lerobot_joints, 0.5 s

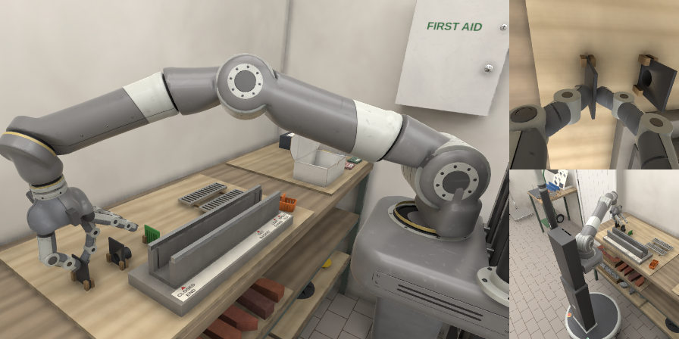R joints -22 67 22 49 -57 89 109, 698 324 82, -1 -20 -98, -5 -98 20, 1, tips 0 -14 177, 30 125 157, 0 10 179, -30 125 157. Torso joints 828. Base. Camera 76 672 542, 46 -82 -35, -86 -51 7
{"j1.pos": -21.8, "j2.pos": 67.0, "j3.pos": 21.5, "j4.pos": 48.7, "j5.pos": -56.6, "j6.pos": 89.5, "j7.pos": 108.7, "grip.pos": 1, "thumb_x.pos": 0.0, "thumb_y.pos": -14.2, "thumb_z.pos": 176.5, "index_x.pos": 30.3, "index_y.pos": 124.6, "index_z.pos": 156.7, "middle_x.pos": 0.0, "middle_y.pos": 10.1, "middle_z.pos": 179.1, "ring_x.pos": -30.3, "ring_y.pos": 124.6, "ring_z.pos": 156.8, "t1.pos": 828.1, "forward.pos": 0.0, "left.pos": 0.0, "turn_left.pos": 0.0}

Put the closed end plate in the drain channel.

{"j1.pos": -21.3, "j2.pos": 63.1, "j3.pos": 21.5, "j4.pos": 52.0, "j5.pos": -56.0, "j6.pos": 90.3, "j7.pos": 108.5, "grip.pos": 0, "thumb_x.pos": 0.0, "thumb_y.pos": -0.6, "thumb_z.pos": 169.9, "index_x.pos": 30.3, "index_y.pos": 112.8, "index_z.pos": 166.2, "middle_x.pos": 0.0, "middle_y.pos": -12.2, "middle_z.pos": 167.4, "ring_x.pos": -30.3, "ring_y.pos": 112.4, "ring_z.pos": 166.2, "t1.pos": 828.3, "forward.pos": 0.1, "left.pos": 0.0, "turn_left.pos": 0.0}
